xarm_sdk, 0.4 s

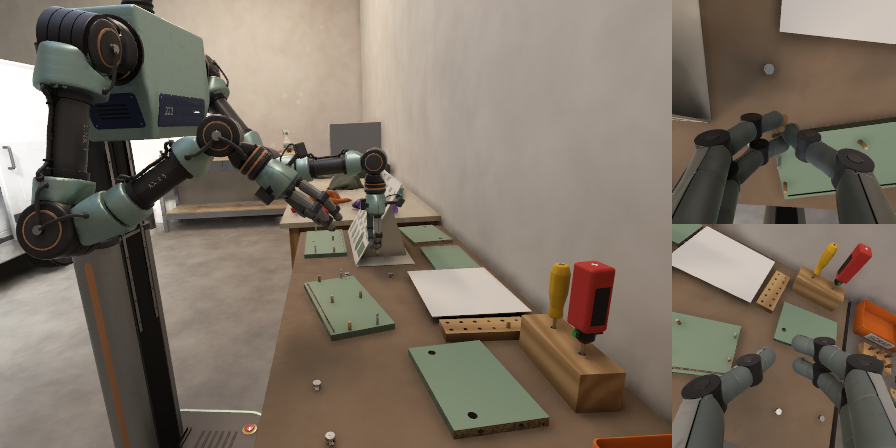R 482 -240 285, 73 12 -67, 44 -83 33, 14, tips 0 -16 145, 12 15 146, -12 15 147. L 572 147 117, 0 0 -100, 15 -99 0, 0, tips 0 7 144, 12 -9 146, -12 -2 144. Base. Camera 560 -924 458, -9 96 -25, 100 8 -4
right.set_servo_cartesian([481.7, -239.6, 285.4, 153.6, -41.4, 45.9])
right.set_gripper_position(94)
right.move_thumb(0.0, -16.1, 145.3)
right.move_index(11.5, 14.9, 146.4)
right.move_middle(-11.5, 15.0, 146.9)
left.set_servo_cartesian([572.0, 146.5, 116.6, 179.8, 0.1, 8.8])
left.set_gripper_position(0)
left.move_thumb(0.0, 7.0, 144.4)
left.move_index(11.5, -8.9, 146.4)
left.move_middle(-11.5, -1.9, 144.2)
base.move(0.0, 0.0, 0.0)

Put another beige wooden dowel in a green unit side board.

right.set_servo_cartesian([481.2, -240.5, 285.2, 153.6, -41.4, 45.9])
right.set_gripper_position(97)
right.move_index(11.5, 14.7, 146.4)
right.move_middle(-11.5, 14.1, 146.1)
left.set_servo_cartesian([571.6, 145.6, 117.0, 179.9, 0.1, 8.8])
left.set_gripper_position(3)
left.move_thumb(0.0, -1.7, 139.7)
left.move_index(11.5, 2.9, 141.5)
left.move_middle(-11.5, 0.2, 142.2)
base.move(-76.7, -6.4, 6.6)
